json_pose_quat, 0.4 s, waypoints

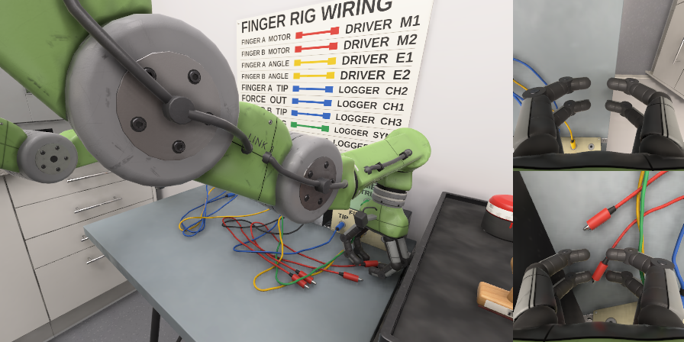R 586 -295 2, -17 4 -98, 25 97 0, 20, tips 18 -18 130, 18 18 130, -18 18 130, -18 -18 131. L 465 312 60, 0 0 -100, 1 100 0, 20, tips 18 18 131, 18 -18 130, -18 -19 131, -18 18 130. Base. Camera 86 -402 370, 73 61 -32, 65 -76 1
{"right": {"position": [0.586, -0.295, 0.002], "rotation": [0.090, -0.124, -0.988, -0.011], "gripper": 0.020, "thumb": [0.018, -0.018, 0.130], "index": [0.018, 0.018, 0.130], "middle": [-0.018, 0.018, 0.130], "ring": [-0.018, -0.018, 0.131]}, "left": {"position": [0.465, 0.312, 0.060], "rotation": [0.001, -0.007, -1.000, 0.000], "gripper": 0.020, "thumb": [0.018, 0.018, 0.131], "index": [0.018, -0.018, 0.130], "middle": [-0.018, -0.019, 0.131], "ring": [-0.018, 0.018, 0.130]}, "base": [0.000, 0.000, 0.000]}

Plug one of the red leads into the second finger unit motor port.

{"right": {"position": [0.579, -0.287, 0.002], "rotation": [0.063, -0.232, -0.971, -0.014], "gripper": 0.019, "thumb": [0.018, -0.018, 0.131], "ring": [-0.018, -0.019, 0.131]}, "left": {"position": [0.466, 0.312, 0.060], "rotation": [0.002, -0.002, -1.000, 0.001], "thumb": [0.018, 0.019, 0.131]}}
